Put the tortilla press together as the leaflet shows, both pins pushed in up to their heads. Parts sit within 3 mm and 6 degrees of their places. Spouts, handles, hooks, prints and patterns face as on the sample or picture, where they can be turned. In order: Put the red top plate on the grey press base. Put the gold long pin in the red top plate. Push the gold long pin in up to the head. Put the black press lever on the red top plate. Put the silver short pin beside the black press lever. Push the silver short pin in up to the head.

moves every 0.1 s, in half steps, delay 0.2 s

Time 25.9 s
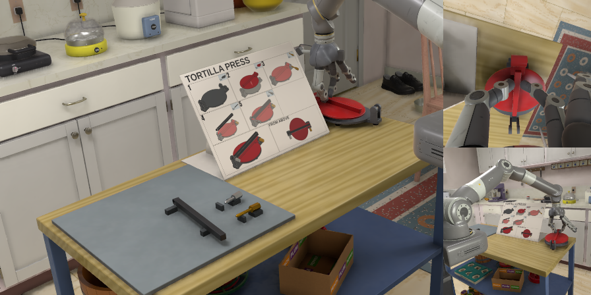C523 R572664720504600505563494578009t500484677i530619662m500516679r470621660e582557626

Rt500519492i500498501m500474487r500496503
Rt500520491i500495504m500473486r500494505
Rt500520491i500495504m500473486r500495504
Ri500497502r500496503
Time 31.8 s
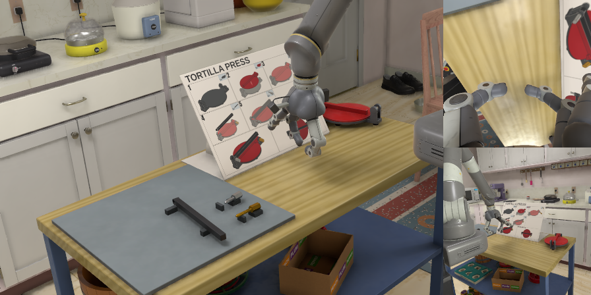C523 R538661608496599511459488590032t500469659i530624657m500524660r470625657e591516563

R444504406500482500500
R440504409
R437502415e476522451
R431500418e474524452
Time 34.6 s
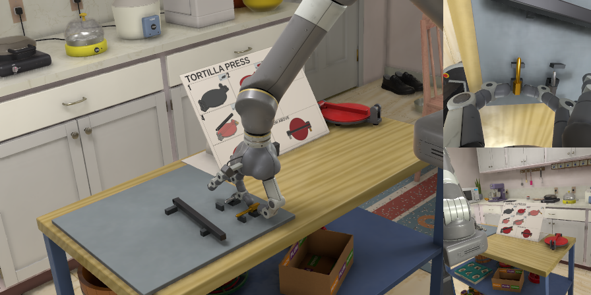C523 R505676563492599509437488577021t500476658i530624657m500520660r470625657e573533543

Rt500504500m500495500
Rt500504500m500495500
Rt500501500m500499500
Rt500502498i500499502m500496497r500498502
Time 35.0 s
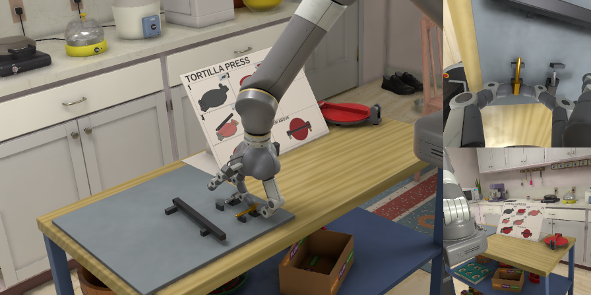C523 R505676563492599509437488577012t500479658i530624657m500515660r470625657e573533543

R500498500i500496504m500495497r500494505
R502488502t500503498i500494505m500494497r500493506
R505474507i500493506r500493505
R520468523t500503499i500494504r500494505
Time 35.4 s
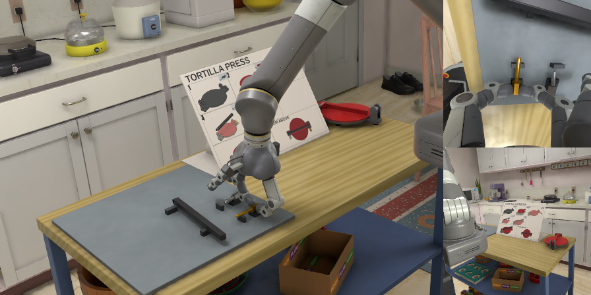C523 R505676563492599509437488577010t500480658i530623658m500513660r470623659e573533542

R536468545t500504499i500494505m500495498r500494505
R551472564t500505498i500494504m500494497r500493505
R562478577i500493505m500493497r500496503
R565484582t500506497i500495503m500491496r500497502
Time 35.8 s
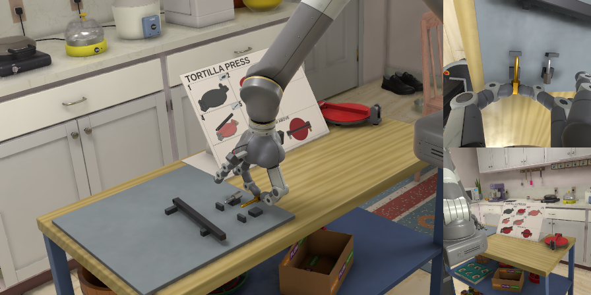C523 R509670568492599509437488577008t500481658i530615664m500512660r470615665e578527546

R567488584i500495503m500490495r500497502
R567488584t500507497i500495503m500490495
R569488582i500494504m500489494r500496502
R569490582t500508496i500494504m500488493r500496503
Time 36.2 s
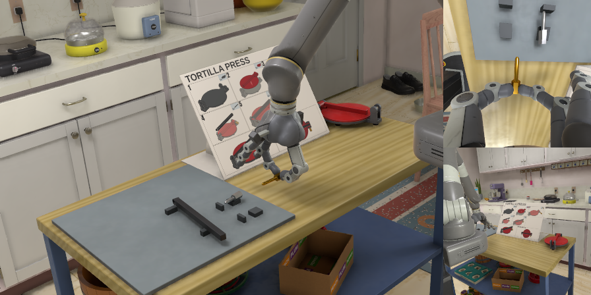C523 R523666586492599509437488577007t500481658i530608669m500512660r470610669e586520556

R569490582t500509496i500495503m500487493r500495503
R569488582r500495503
R568486580i500498501m500486492r500498501
R570486579500498500500t500508495i500497501r500497501
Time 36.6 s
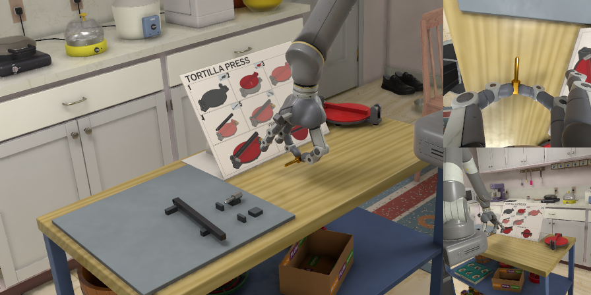C523 R538664604492599509437488577007t500482658i530602673m500512660r470606672e593516567

R570486579502494500500e534488533
R571486581504492501500i500497501r500497501e533490529
R570486579505488503500i500496501r500496502
R572486579505486503500r500495502
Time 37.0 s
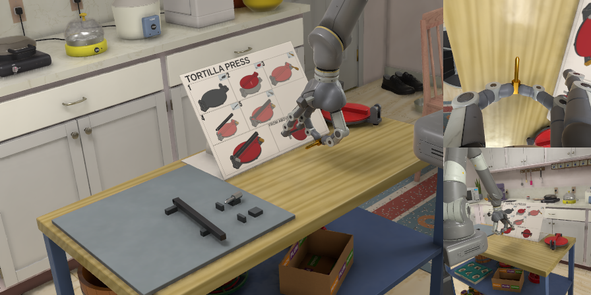C523 R553661622491599509436487575007t500482658i530598675m500512661r470601674e602512575

R572486579505486503500
R570488579505488503500
R570486579504488501500
R570486579504490501500
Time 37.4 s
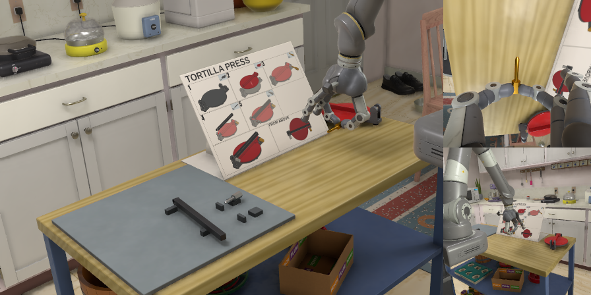C523 R569658640487599511429483568007t500482658i530594676m500512661r470596676e611510583

R569486582502494502500
R563490587
R556494592
R545498596
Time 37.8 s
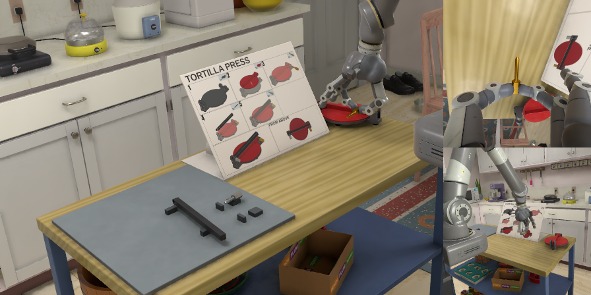C523 R584655658485598512424480562007t500482658i530594676m500512661r470595676e618510591

R533502600502500500500
R519508602
R507512604e481544568
R493516605e475550569
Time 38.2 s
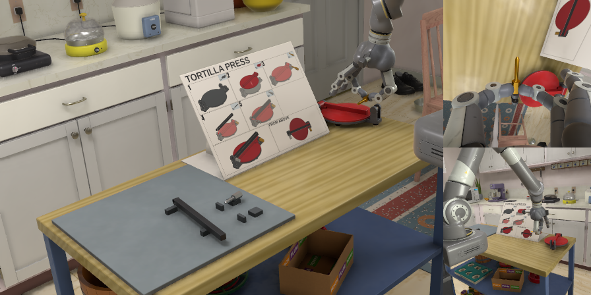C523 R595654679485598512424480562007t500482658i530594676m500512661r470595676e619515603

R483520604e477556571
R477524601e477560569
R472526600e476566565
R470526598e478572563
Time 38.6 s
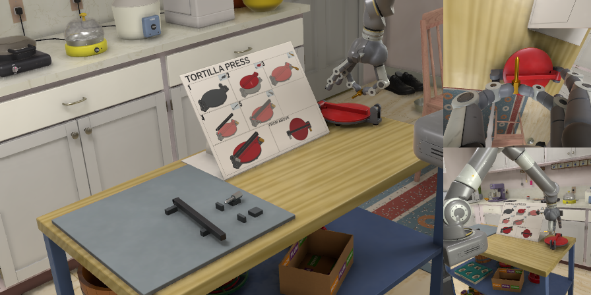C523 R594658702485598512424481562007t500482658i530594676m500512661r470595676e614526619

R470526596e482576562
R469528594e484582562
R469530590e487586557
R472534576e490582548
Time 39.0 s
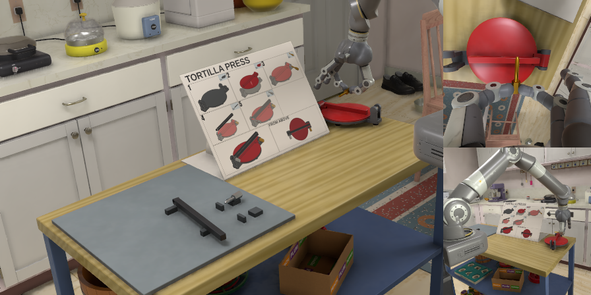C523 R588664724485598512424481562007t500482658i530594676m500512661r470595676e609542633

R477534555e492570536
R482530527e493544521
R487524508e494522511
R492512499
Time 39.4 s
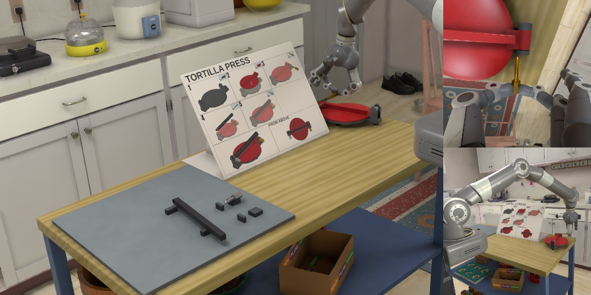C523 R582671740485598512424481562007t500482658i530594676m500512661r470595676e607561644

hold
hold
hold
R497502496
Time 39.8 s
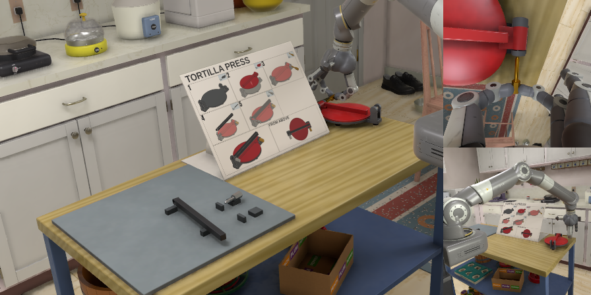C523 R580675741485598513424480562007t500482658i530594676m500512661r470595676e606564645

R493502495498500500500
R491500493
R492500491
R492500489
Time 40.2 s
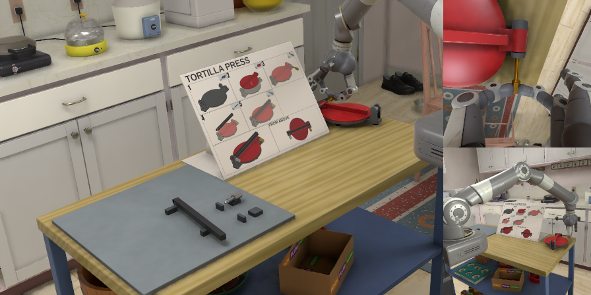C523 R579675741485598512424480562007t500482658i530594676m500512661r470595676e606564645

R492500487
R492500491
hold
hold
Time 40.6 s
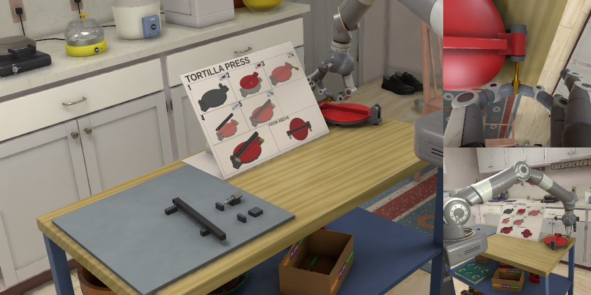C523 R578675739485598512424480562007t500482658i530594676m500512661r470595676e605562644

hold
R496504501495492505500
R494508503488486512500
R497510505484488515500
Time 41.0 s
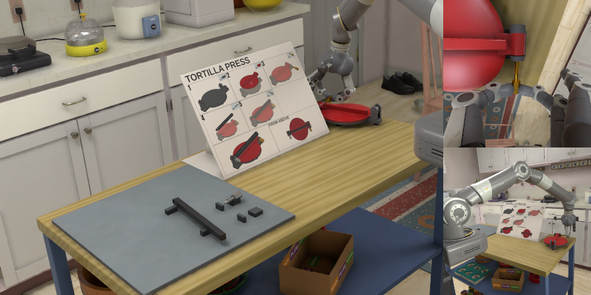C523 R577675739484598511424480562007t500482658i530594676m500512661r470595676e605562644

R498510502482492515500
R498510502484494513500
R496512503484494513500
R496512503484494513500
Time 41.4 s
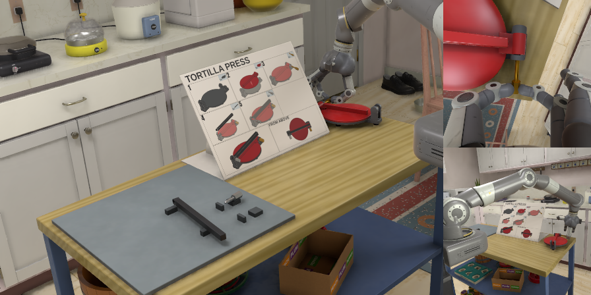C523 R576677739473596497421480558007t500482658i530594676m500512661r470595676e611572650

R496510501484494513500
R498506500
R500502500496500503500
hold
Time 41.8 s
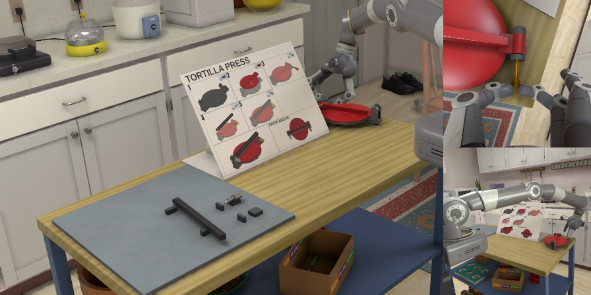C523 R575679739465592485420479557006t500482658i530594676m500512661r470595676e617588655

hold
R500500500
hold
Rt500504498m500493496
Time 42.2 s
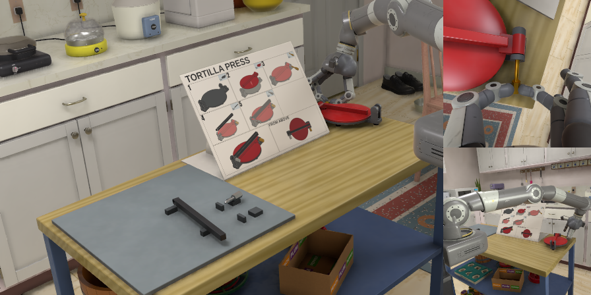C523 R575679739465592484420479557006t500482658i530594676m500512661r470595676e617591656

Rt500499500m500499500
Rt500498500m500501500
Rt500497500m500503500
Rt500496500m500504500
R500500500t500493500i500509496m500510500r500509496
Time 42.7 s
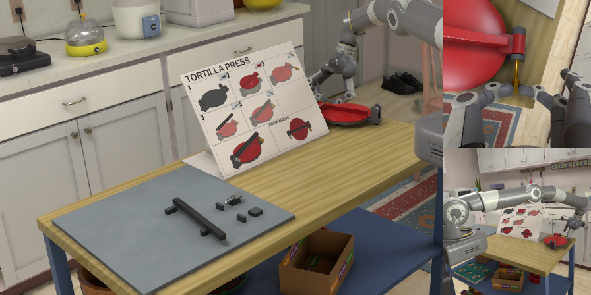C523 R575679739465592484420479557008t500481658i530594676m500512661r470595676e617591656

Rt500495500i500519490r500517491
Rr500517490
Ri500516489m500503499r500516489
Ri500513490r500514489
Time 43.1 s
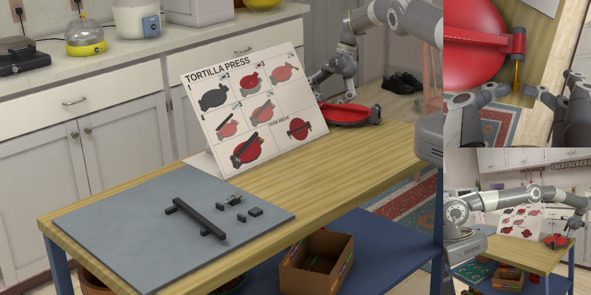C523 R575679739465592484420479557022t500475658i530603672m500520661r470603672e617591656

Ri500511492r500511492
Rr500507495
Ri500503498
Ri500501499
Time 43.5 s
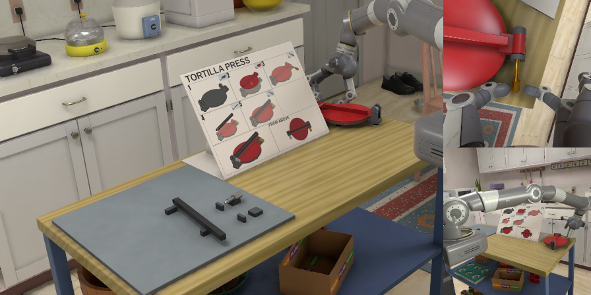C523 R575679739465592484420479557026t500474658i530621660m500523660r470621660e617591656

Rr500500499
hold
Ri500502498r500503497
R502492500t500492499m500509500
